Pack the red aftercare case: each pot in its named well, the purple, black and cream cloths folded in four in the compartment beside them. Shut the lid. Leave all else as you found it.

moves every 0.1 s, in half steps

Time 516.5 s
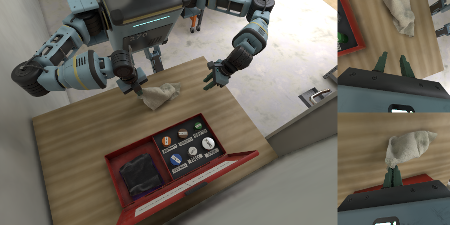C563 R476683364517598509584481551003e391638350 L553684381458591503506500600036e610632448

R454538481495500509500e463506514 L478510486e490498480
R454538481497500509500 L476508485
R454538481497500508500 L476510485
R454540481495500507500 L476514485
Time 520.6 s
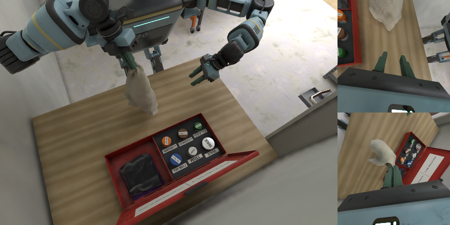C563 R477630358534593485587463468003e390613354 L536678383437577491487501599036e612635453

R513454498507534492500e512466508 L490490509498488516500
R511464498508534490500 L490490509497490514500
R509474499510532491500 L489492507498492512500
R505484498512532491500 L490494503498490512500
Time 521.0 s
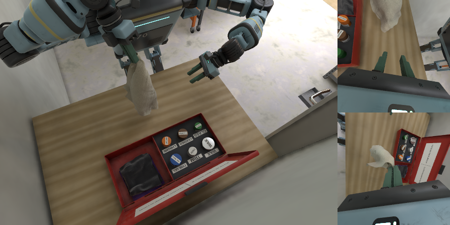C563 R479621357536591481571460443003e392607356 L534676385429569484479500598036e614638458

R503490499513532494500 L493494502495490513500
R502490501513534494500 L495494502493492513500
R502492501511532493500 L494496504496492511500
R503496499508518494500 L496498501497494508500
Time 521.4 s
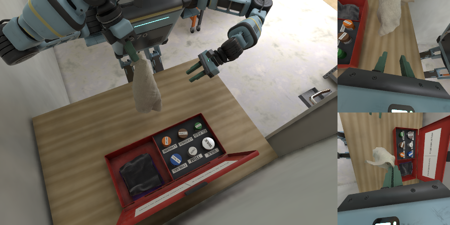C563 R480620357536591480554462424003e393605356 L533674385425562477472501596036e615640462

hold
L500500500
hold
hold
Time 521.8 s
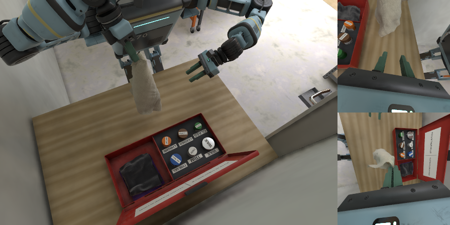C563 R480620357537591481553463424003e393606356 L533674385425561477472501596036e616641463

R500498500503510499500 L497498501499498504500
R500496500508524494500 L495496502497494508500
R502494501513532494500 L493496502496492511500e503502516
R502492501513532492500 L493496502495492513500
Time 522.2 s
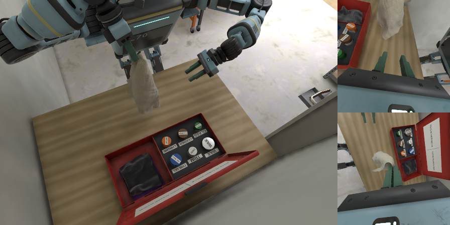C563 R480618357536591480537466413003e393605357 L531674386422556472467502595036e616641465

R503494499513532492500 L492494504495492513500
R501496498515534493500e495490507 L492494504494490511500
R502494501515534493500 L492494504494490511500
R502494501513532492500 L492496504495492513500
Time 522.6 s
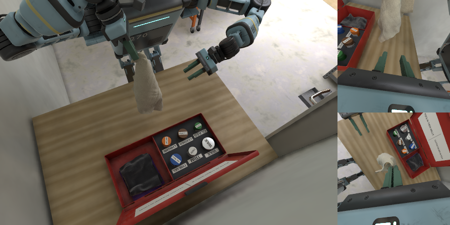C563 R481617357537591481512475404003e392603358 L530672386419548465461502592036e617643469

R503496499513532494500 L492496504495492513500
R501494498513534492500 L493494502495492513500
R500494500513534492500 L493494502495492513500
R500496500513534492500 L493496502496490511500
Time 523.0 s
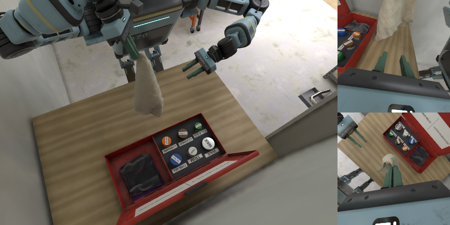C563 R481616357537591480485484402003e392601358 L528671387418538458455501589036e617646473

R502496501513532492500 L493496502497492509500
R503496499513532492500 L493498502498496506503
R501498498513532494500 L496500501499498504500
R500498500515534495500e506504496 L496500501
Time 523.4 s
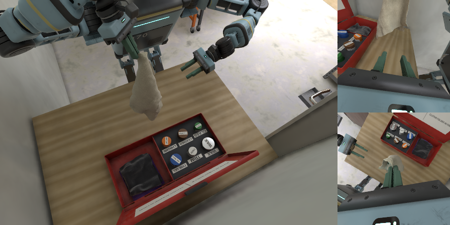C563 R481616357537591480461495408003e392600359 L527671387417534455452500588039e617648474

R500498500515534493500 L496500501
R500500500513532492500 L494500500500500500503
R500498500513532492500 L494498500
R500498500513532492500 L496498501
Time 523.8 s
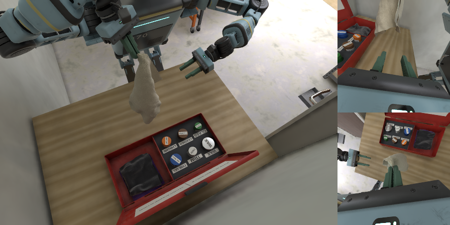C563 R481615357537590480442506419003e393601359 L526671387417534455452500588042e617648474

R500498500513534492500 L496500499
R500498500515534495500 L494500498500500500503
R500498500515532495500 L494500498
R500500500513532492500e503504497 L496500499
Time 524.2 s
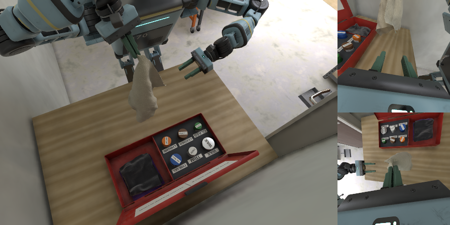C563 R481615357537591480422519440003e393600359 L525671387417534455452500588045e617647473

R500500500513534492500 L496500499
R500500500515532493500 L494500498500500500503
R500498500515532493500 L494500500
R500498500513534492500 L496500501
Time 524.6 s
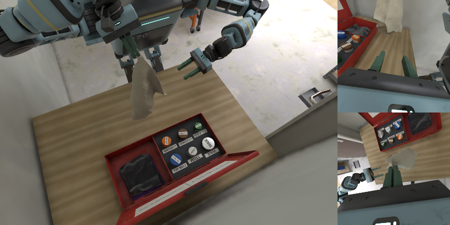C563 R481615357537591480411529464003e393600359 L524671387417534455452500588048e617647472

R500498500513532494500 L496500499
R499498502513532494500 L496500499
R500500500513530494500 L496500499
R500500500510524495500 L496500499500500500503
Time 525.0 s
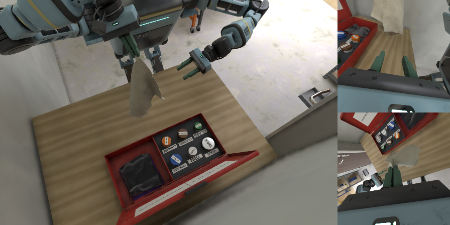C563 R481615357537591479407535489003e393599360 L523671387417534455452500588049e617647471

R500498500508514496500
hold
R500500500
hold
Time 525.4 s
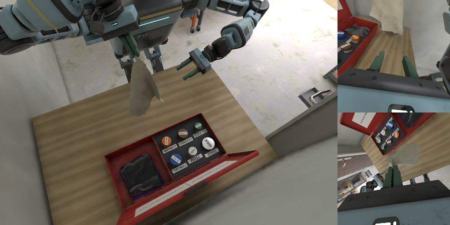C563 R481614357537591480407537493003e392599360 L523671386417534455452500588051e617647471

hold
hold
R501500498498496499500
R501502498498490499500
R501502498500482500500
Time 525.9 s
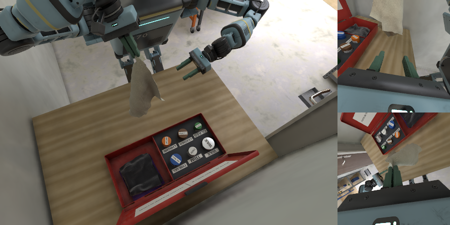C563 R481615357538590481408537488003e392600360 L523671386417534455452500588051e617647471

R501502496500478500500
R501502496497476501500
R501502496497474501500
R501502496498474499500
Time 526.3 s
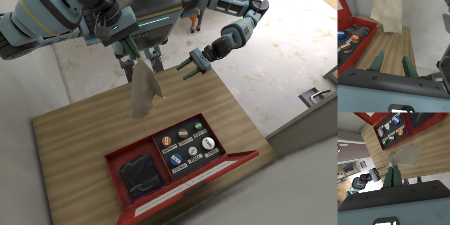C563 R482615356541591488411536471003e392602358 L523671386417534455452500588051e617647471

R501502496498474499500
R501502496498474499500
R501504496497474501500
R501502496497474501500
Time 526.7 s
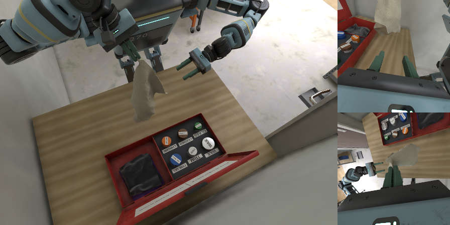C563 R482616355542590495419535453003e392605357 L523671386417534455452500588051e617647471

R501502498498474499500
R499502497498474499500
R499504496499474502500
R501502496499474502500
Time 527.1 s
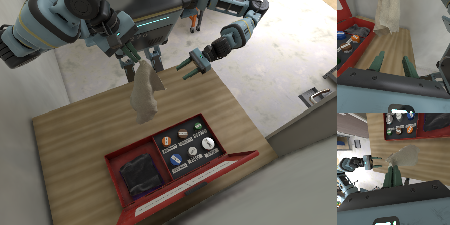C563 R482616354542591503430535438003e393608355 L523671386417534455452500588051e617647471

R501502496498474499500
R499502496498474499500
R499502497498474499500
R499502496497474501500e508502496
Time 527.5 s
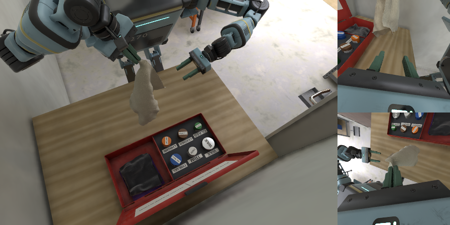C563 R482617353542590510444534424003e395610354 L523671386417534455452500588051e617647471

R499502496497474501500
R499504497498474499500
R499504497498474499500
R499502496497474501500
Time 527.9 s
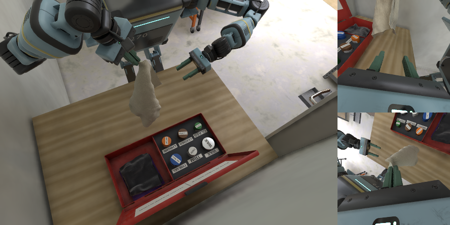C563 R481617353539591517460533414003e397611352 L523671386417534455452500588051e617647471

R501502496499474502500
R501504496500474500500
R499504496498474499500
R498502495498476499500
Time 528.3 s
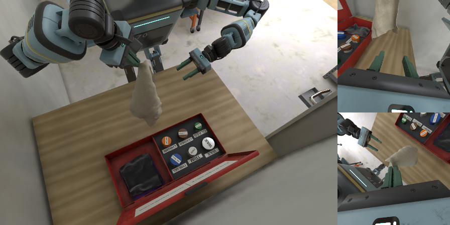C563 R481618352534591523478532408003e400612351 L523671386417534455452500588051e617647471

R497502497497478501500
R499502497497482501500
R501500498500486500500
R501500498500492500500
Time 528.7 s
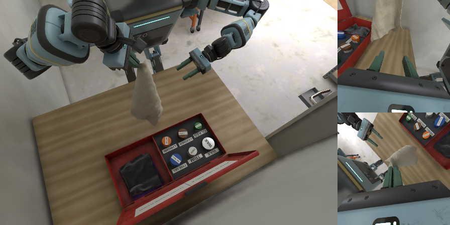C563 R481618351531591527490531406003e403613350 L523671386417534455452500588051e617647471

hold
hold
hold
hold
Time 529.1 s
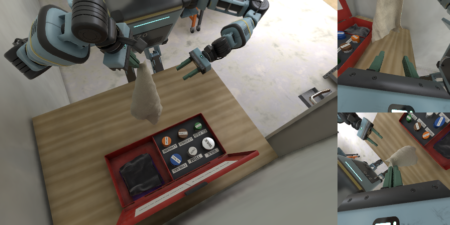C563 R481618351531591527490531405003e403613350 L523671386417534455452500588051e617647471

hold
hold
hold
hold
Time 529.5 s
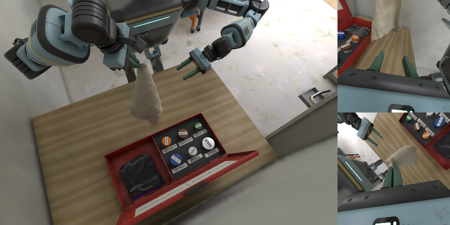C563 R481618351531591527490531405003e403613350 L523671386417534455452500588051e617647471

hold
hold
hold
hold
hold
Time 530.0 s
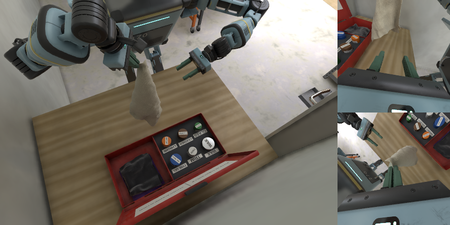C563 R481618351531591527490531405003e403613350 L523671386417534455452500588051e617647471

R499500502500504500500
R499500504500510500500
R497500503500516500500
R496498505500520500500
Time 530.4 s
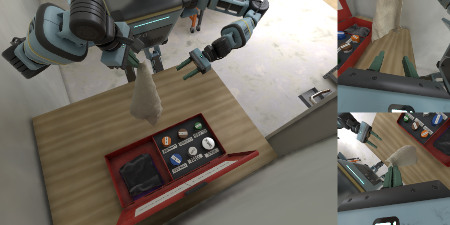C563 R481618352533591524481531407003e402613350 L523671386417534455452500588051e617647471

R496498505500524500500e478490509
R496500505500524500500
R496498505501524498500
R496500505501524498500
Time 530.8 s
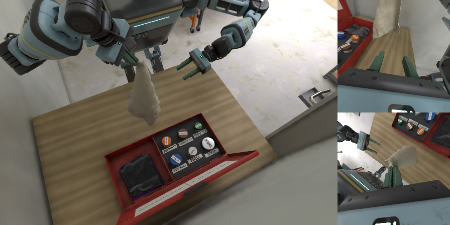C563 R480618353537591517465531412003e397611352 L523671386417534455452500588051e617647471

R496500505500524500500
R496498505500524500500
R496498505500524500500
R494500504500524500500
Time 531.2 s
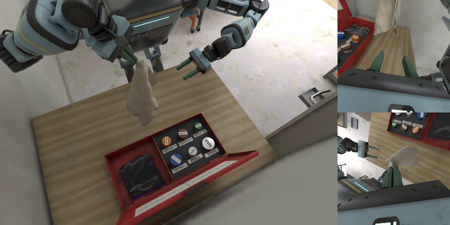C563 R479618354540591510449531420003e394610354 L523671386417534455452500588051e617647471

R496500505502524501500
R496498505500524500500
R494498504500524500500
R494498506500524500500
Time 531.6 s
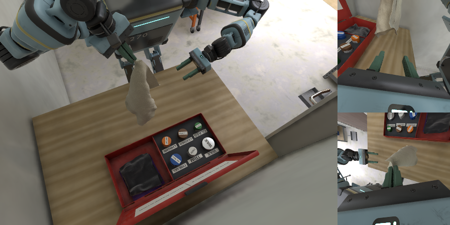C563 R478618355541591503435531431003e391609355 L523671386417534455452500588051e617647471

R496498505500524500500
R496498505500524500500
R494500504500524500500
R494500504500524500500
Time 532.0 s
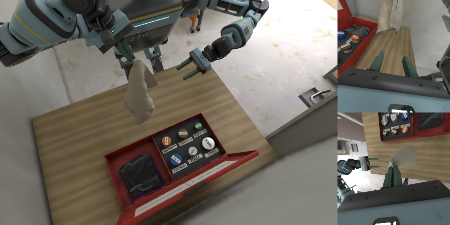C563 R477617356541591495423531444003e389608357 L523671386417534455452500588051e617647471

R494498504500524500500
R494498506500524500500e490486511
R494500506500524500500
R494500504500522500500
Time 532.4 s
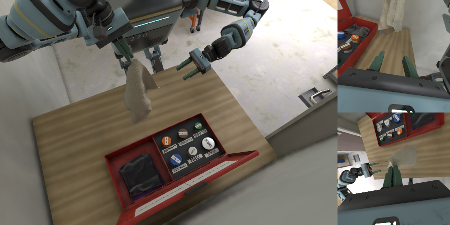C563 R476617357539591487414531459003e388605359 L523671386417534455452500588051e617647471

R497498503500518500500
R497500501502512501500
R497500501500506500500
R499500502500502500500
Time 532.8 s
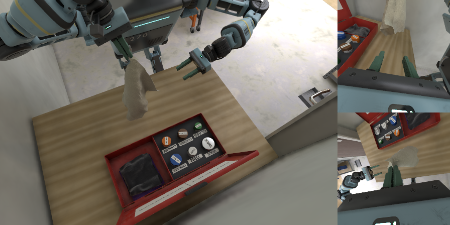C563 R475617358538591485411531466003e387604359 L523671386417534455452500588051e617647471

hold
R500500500
hold
hold
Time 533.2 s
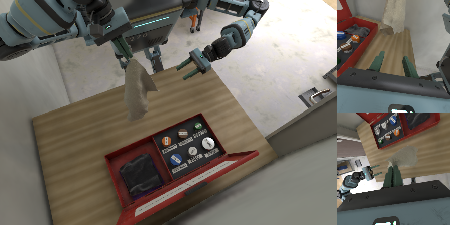C563 R475617358538591485411531466003e387604359 L523671386417534455452500588051e617647471

hold
hold
hold
hold
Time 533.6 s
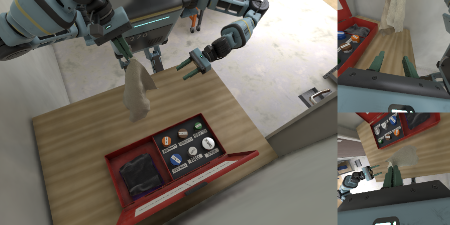C563 R475617358538591485411531466003e387604359 L523671386417534455452500588051e617647471

hold
hold
hold
L497494490500506500497
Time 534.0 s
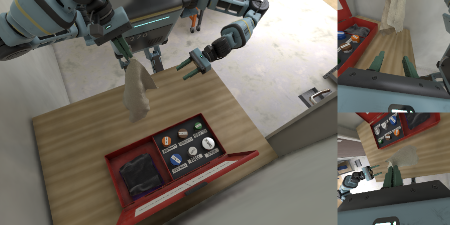C563 R475617358538591485411531466003e387604359 L523671386417534455452500588051e617647471

L495488479500512500500
L492482469500516500500
L491478465500518500496e487504447
L490474462500520500500e485500441
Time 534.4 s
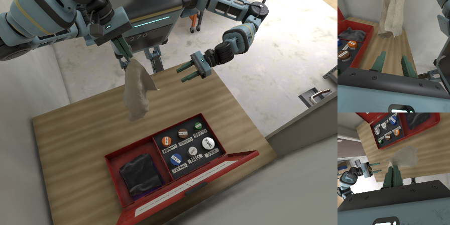C563 R475617358538591485411531466003e387604359 L521666379412534466464500593044e615649462

L490474462500522500500e482500438
L491476461500522500500
L491474461500520500495
L491474461500520500500
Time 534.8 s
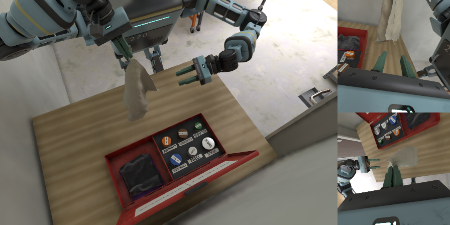C563 R475617358538591485411531466003e387604359 L518660371408534481480500598039e610649448

L493476461500520500500
L491474461500522500500
L490476462500522500495
L484482469498520499500
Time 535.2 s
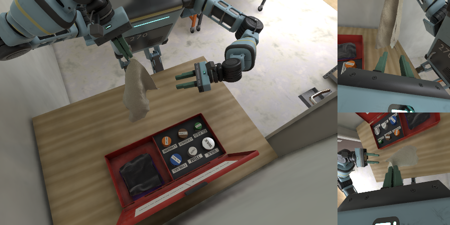C563 R475617358538591485411531466003e387604359 L516655363406534497496500600034e602648435

L477488475500516500500e461510450
L473494482500510500500e467520463
L470504489
L468508495
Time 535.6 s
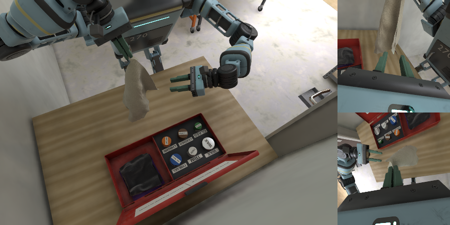C563 R475617358538591485411531466003e387604359 L510654359406534503503500600034e595651426

L466510499
L472512501
L477510500
L485504499
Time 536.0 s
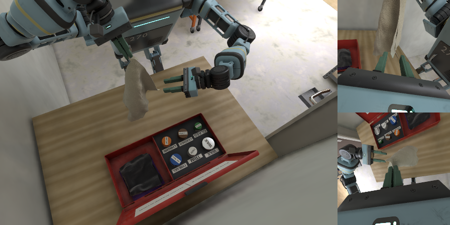C563 R475617358538591485411531466003e387604359 L504657360406534503503500600034e592652424

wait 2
L502500501
L500500500
L492502499
L484504498
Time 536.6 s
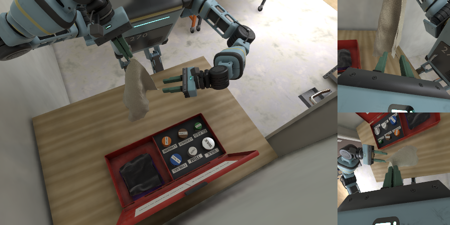C563 R475617358538591485411531466003e387604359 L503657359406534502503500600034e592653424

L477506498
L475504498
L473504497
L475506498
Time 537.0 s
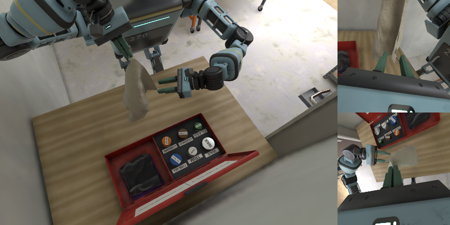C563 R475617358538591485411531466003e387604359 L498658359406534503503500600034e590653422

L475506498e491496490
L475506498
L478504496
L480504497
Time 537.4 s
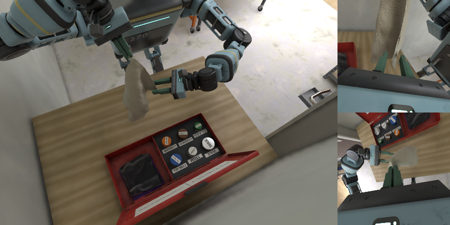C563 R475617358538591485411531466003e387604359 L493659359406534503503500600034e587653420

L488502498
hold
hold
L500500500500500500466
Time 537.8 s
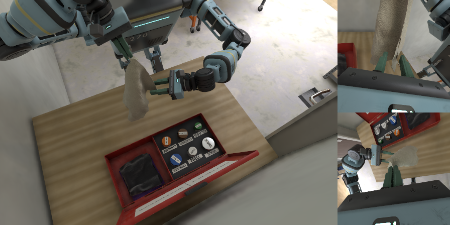C563 R475617358538591485411531466003e387604359 L491659358406534503503500600034e586653419

L500500500
hold
hold
hold
